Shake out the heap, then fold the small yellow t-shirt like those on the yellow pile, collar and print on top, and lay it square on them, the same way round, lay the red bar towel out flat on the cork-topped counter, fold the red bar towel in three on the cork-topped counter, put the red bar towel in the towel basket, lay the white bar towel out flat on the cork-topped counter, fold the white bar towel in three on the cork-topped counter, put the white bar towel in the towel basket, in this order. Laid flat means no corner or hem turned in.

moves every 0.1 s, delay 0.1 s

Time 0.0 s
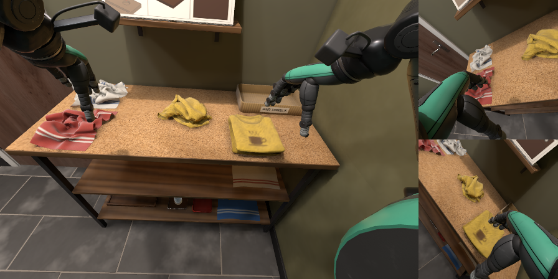C544 R547557332499600501462499592096t515488623i521606624m504606625r487607622l472604602e608570283 L439556336500600500537500407096t515512623i521394624m504394625r487393622l472396602e415567262 E478535

hold
B502502497
B508507488
B515513477
B522519467
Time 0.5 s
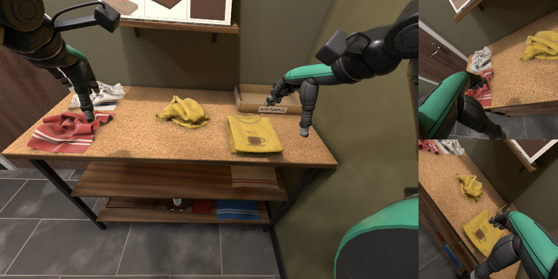C544 R547557333499600501462499592096t515488623i521606624m504606625r487607622l472604602e608570284 L439556336499600500537501407096t515512623i521394624m504394625r487393622l472396602e414567261 E478535

B529524458
R498500501 B534528451
B536530446
B538531443
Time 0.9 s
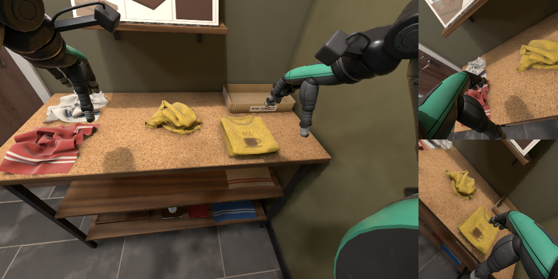C544 R547557332499600501462499592096t515488623i521606624m504606625r487607622l472604602e608570283 L439556336500600500537500407096t515512623i521394624m504394625r487393622l472396602e415567262 E478535

B538532443
B536530447
B533527452
B528523459
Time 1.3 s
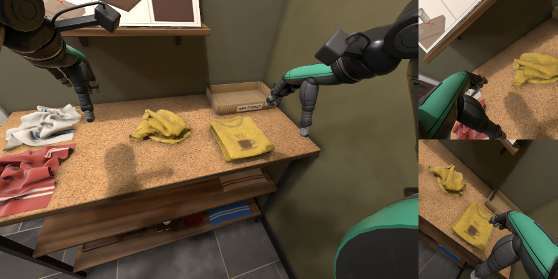C544 R547557332500600501462499592096t515488623i521606624m504606625r487607622l472604602e610570284 L439557336500600500537500407096t515512623i521394624m504394625r487393622l472396602e416567259 E478535

B521518468
B514512479
hold
L502498498
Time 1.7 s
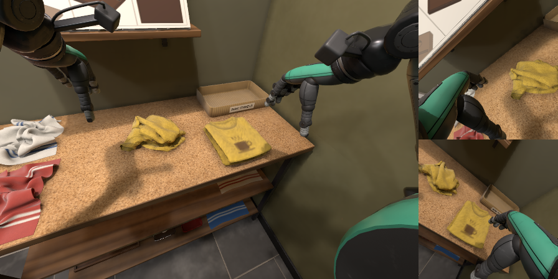C544 R547557332500600500462499592096t515488623i521606624m504606625r487607622l472604602e609570283 L439557336500600500537500407096t515512623i521394624m504394625r487393622l472396602e415567261 E478535

hold
hold
hold
E501500
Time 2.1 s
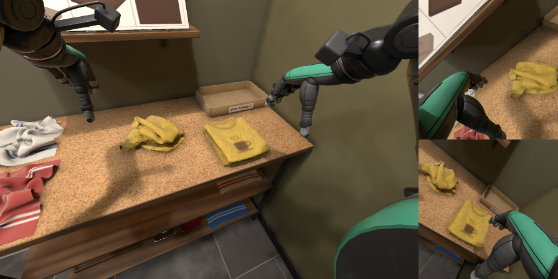C544 R547557332499600501462499592096t515488623i521606624m504606625r487607622l472604602e608570283 L439556336500600500537500407096t515512623i521394624m504394625r487393622l472396602e414567262 E478535

E516502
E543506
E571510
E582511
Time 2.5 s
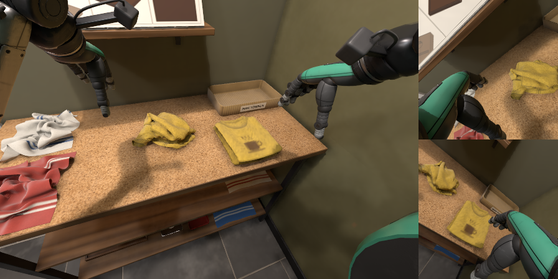C545 R561556325499600501475499597096t515488623i521606624m504606625r487607622l472604602e614570268 L454556344500600500524500403096t515512623i521394624m504394625r487393622l472396602e420567274 E486536

E571509
hold
hold
hold
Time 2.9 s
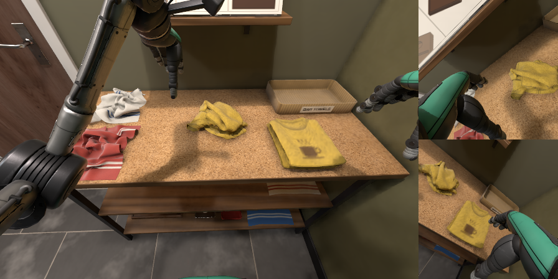C547 R581556309500600501499499600096t515488623i521606624m504606625r487607622l472604602e620569240 L482555352500600500500500400096t515512623i521394624m504394625r487393622l472396602e432566292 E500538

hold
hold
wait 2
L502504501502502499500t500496501i500504501m500504500r500505500l500503502
L505509502505505498500t500490501i500510501m500510500r500510500l500507504
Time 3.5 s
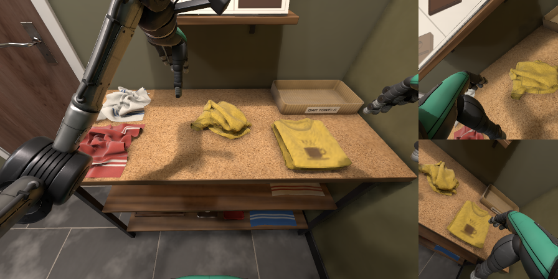C547 R582556308500600501500499600096t515488623i521606624m504606625r487607622l472604602e620569239 L483555352500600501499501400096t515512623i521394624m504394625r487393622l472396602e433566293 E500538

L507515504508508497500t500489501i500512501m500512500r500512500l500509504
L508518505510510497500t500487500i500512500m500512500r500512500l501509504
L509520505510510497500t500488500i500511500m500512500r500512500l501508503
L509520505510510496500t500488500i500511500m500512500r500512500l500509502
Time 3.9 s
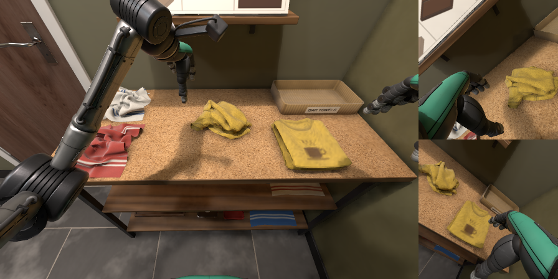C547 R582556308500600501500499600096t515488623i521606624m504606625r487607622l472604602e620569239 L487562354505599513487513402073t515497624i521410626m504408625r488408622l472406607e429573289 E500538

L510520505511510496500t500498500i500500499m500501500r500506500
L509520505511510496500t500489500i500504500m500502500r500505500l500506500
L509520505511510496500t500499500m500503500r500502500l500502500
L509520505510510496500t500496500i500506500m500505500r500503500l500503500
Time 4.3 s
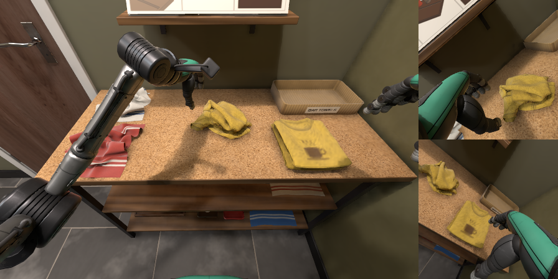C547 R582556308500600501500499600096t515488623i521606624m504606625r487607622l472604602e620569239 L491571357513596527474529408057t515487625i521416625m504415625r488418622l473416609e425581281 E500538

L509520505510510496500m500505500
L509520505511510496500t500487499i500506500m500502500
L508521505511511496500t500499500i500501500m500502500
L508521506510511496500i500499500
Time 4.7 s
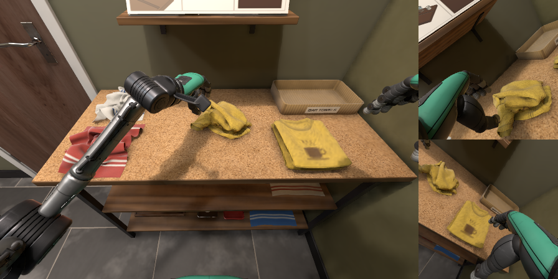C547 R582556308500600501500499600096t515488623i521606624m504606625r487607622l472604602e620569239 L496580361525588540460547421043t515480624i521423625m504420625r488420622l472418609e419588271 E500538

L509521506510510496500
L509520505510509496500t500503500
L507516504509508497500
L504511503506506497500
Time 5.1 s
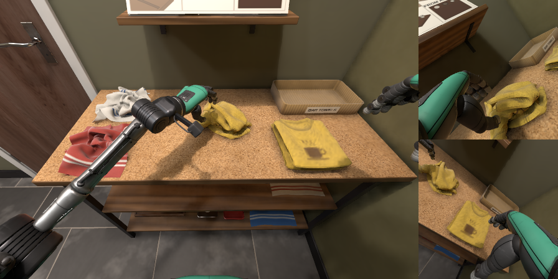C547 R582556308500600501500499600096t515488623i521606624m504606625r487607622l472604602e620569239 L500588363534582547453558433050t515485624i521421625m504421625r488420622l472418609e417590267 E500538

L502506502503503498500
hold
hold
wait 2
L501502501
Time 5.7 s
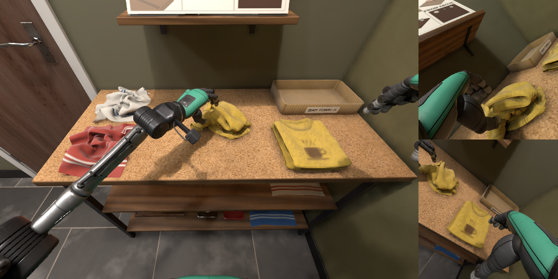C547 R582556308500600501500499600096t515488623i521606624m504606625r487607622l472604602e620569239 L501590364538579549452562437050t515486624i521421625m504421625r488420622l472418609e416590266 E500538

L503505503
L505508505
L506510506
L506512507
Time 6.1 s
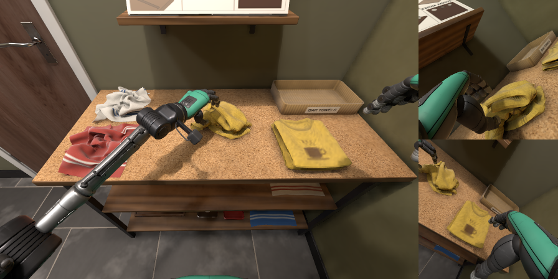C547 R582556308500600501500499600096t515488623i521606624m504606625r487607622l472604602e620569239 L503592365538579549452562437050t515486624i521421625m504421625r488420622l472418609e417590267 E500538

L505511507
L504509505
L503506503
L502503502
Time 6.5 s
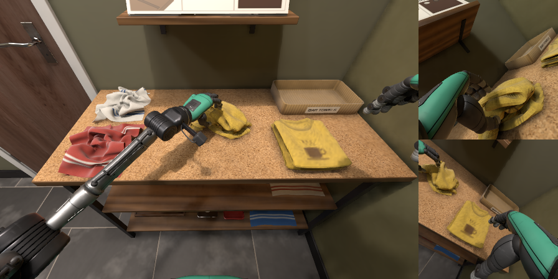C547 R582556308500600501500499600096t515488623i521606624m504606625r487607622l472604602e620569239 L505597368538579549452561437050t515486624i521421625m504421625r488420622l472418609e420591268 E500538

hold
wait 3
Lt500497500i500503500m500503500r500503500l500504500
L500500500t500495500i500505500m500505500r500505500l500506500
L501501501t500495500i500505500m500505500r500505500l500506500
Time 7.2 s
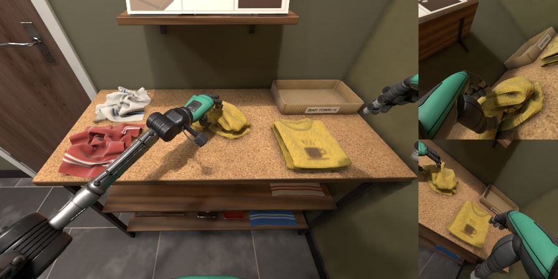C547 R582556308500600501500499600096t515488623i521606624m504606625r487607622l472604602e620569239 L505598369538579549452562437049t515485624i521421625m504421625r488421622l472419609e421591268 E500538

L501501501t500495500i500505500m500505500r500505500l500506500
L501501501t500496500i500505500m500505500r500505500l500506500
L501501501t500496500i500505500m500505500r500505500l500506500
L501502501t500496500i500505500m500505500r500505500l500505500
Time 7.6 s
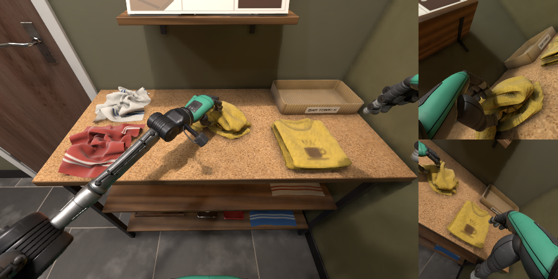C547 R582556308500600501500499600096t515488623i521606624m504606625r487607622l472604602e620569239 L506598369538579549452562437035t515479625i521429625m504429625r488428622l472428609e421591268 E500538

L501502501t500496500i500505500m500505500r500505500l500505500
L501501501t500495500i500505500m500505500r500505500l500505500
L500501502t500495500i500505500m500505500r500505500l500505500
L500501502t500495500i500505500m500505500r500505500l500505500
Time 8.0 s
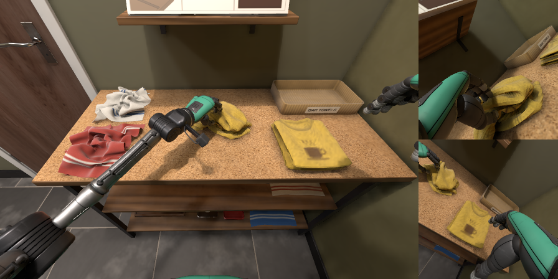C547 R582556308500600501500499600096t515488623i521606624m504606625r487607622l472604602e620569239 L506599370538579549452562437025t515474625i521434625m504435625r488434622l472434609e422591269 E500538

L501501501t500495500i500505500m500505500r500505500l500505500
L501501501t500495500i500505500m500505500r500505500l500505500
L501502501t499495500i500505500m500505500r500505500l501505500
L501502501t499495500i500505500m500506500r500505500l501505500
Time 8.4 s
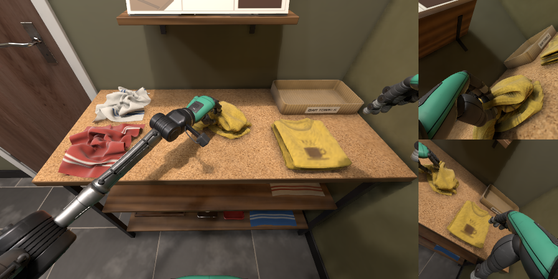C547 R582556308500600501500499600096t515488623i521606624m504606625r487607622l472604602e620569239 L507600370538579549452562437013t516468625i521440625m504441626r488440622l472440609e422591269 E500538

L501502501t500494500i500505500m500506500r500505500l500505500
Lt500494500i500506500m500506500r500505500l500505500
Lt500493499i500506499m500506499r500505500l500505500
L500500500t500492499i500508498m500507499r500506500l500505500
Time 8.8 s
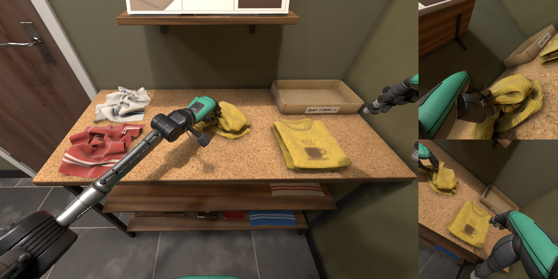C547 R582556308500600501500499600096t515488623i521606624m504606625r487607622l472604602e620569239 L507600371538579549452562437003t515464626i521445626m504447627r488447622l472447609e423591269 E500538

Lt501489497i500506498m500504498r500505500
Lt502476491i499513495m501507496
Lt504464483i498519491m501511493
Lt505461481i497522490m501513493
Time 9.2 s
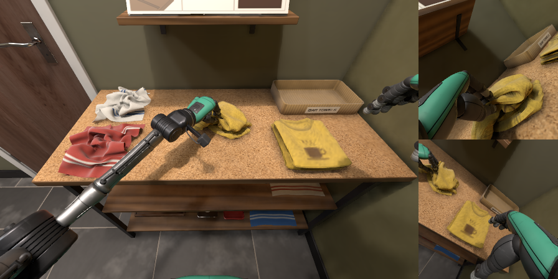C547 R582556308500600501500499600096t515488623i521606624m504606625r487607622l472604602e620569239 L507600371538579549452562437001t514463625i520446626m504448627r488452622l472451609e423591269 E500538

hold
Lt505462481
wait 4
L498492498
L496483496
L493474493
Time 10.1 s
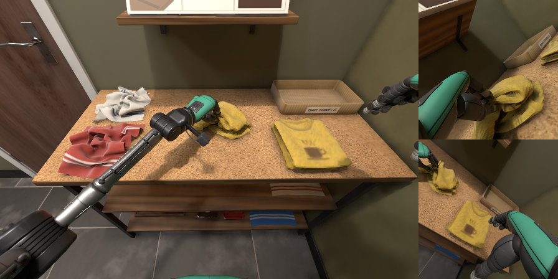C548 R582556308500600501500499600096t515488623i521606624m504606625r487607622l472604602e620569239 L506597370538579549452562437000t515462625i521446627m504448627r488452622l472451609e422591269 E500538

L491469491
L491466490
L491466490
L491466489
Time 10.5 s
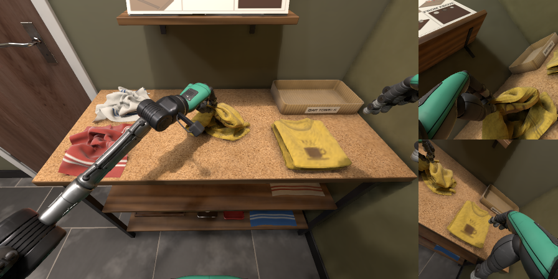C547 R582556308500600501500499600096t515488623i521606624m504606625r487607622l472604602e620569239 L503585366538579549452562437000t515462625i521446627m504448627r488452622l472451609e418589269 E500538

L490466489
L491466489
L491466489
L491466488
